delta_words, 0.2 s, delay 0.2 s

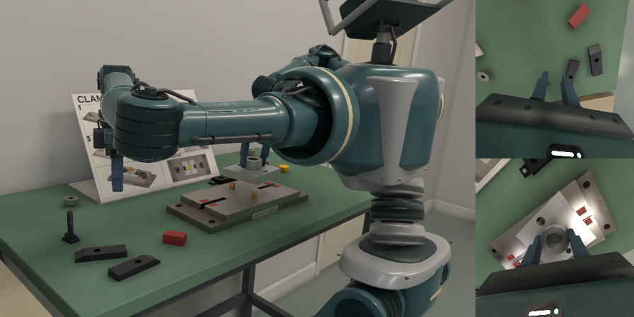R 63 317 1147, -9 98 20, 91 -1 42, 49. L -230 300 855, 0 100 0, 30 0 -95, 26. Base. Camera 431, 2 26 97, 100 -7 0

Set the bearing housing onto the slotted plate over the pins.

R left 22 down 11 near 38 cw 8 close 11 L right 0 tipaway 0
